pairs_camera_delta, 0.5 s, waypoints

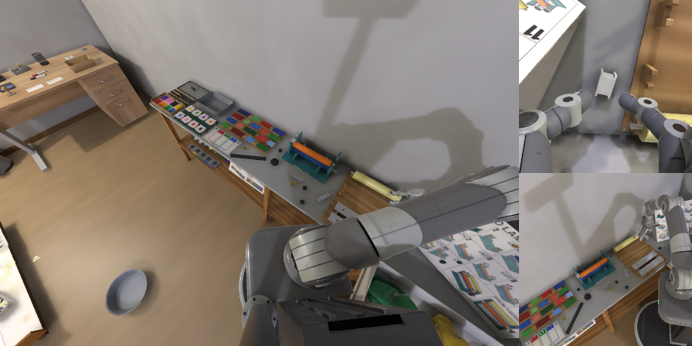R 779 196 865, -5 51 86, -82 -51 26, 32, tips 0 -28 176, 30 123 158, 0 27 178, -30 125 157. Base. Camera 897, 0 -54 -84

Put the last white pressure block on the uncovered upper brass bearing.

position x=-2 y=+20 z=+33 rotation rx=+0.1 ry=+0.0 rz=-0.3 grip=+1 thumb thumb_x=+0 thumb_y=+0 thumb_z=+0 index index_x=+0 index_y=+2 index_z=-2 middle middle_x=+0 middle_y=+0 middle_z=+0 ring ring_x=+0 ring_y=+0 ring_z=+0 | base forward=+0 left=+0 turn_left=+0.0
